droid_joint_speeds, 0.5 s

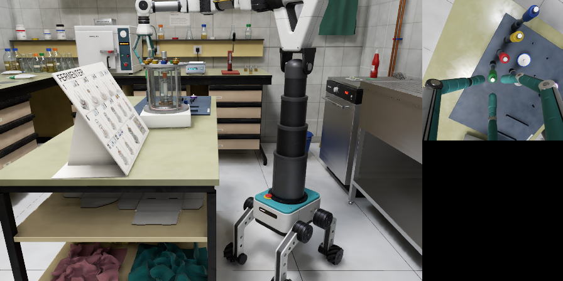R joints 79 93 -82 68 -88 87 15, 369 -718 1036, 1 0 -100, -77 64 0, 32, tips 0 -23 199, 20 12 200, -19 11 199. Torso joints 455. Base. Camera 1223 870 1157, -61 -74 -30, -77 64 0

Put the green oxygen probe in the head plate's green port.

[-0.11, -0.02, -0.10, -0.02, 0.08, -0.19, -0.02, 0.81, 0.000, 0.000, 0.000, 0.000, 0.000, 0.000, 0.000, 0.000, 0.000, 0.000, 0.000, 0.000, 0.000]
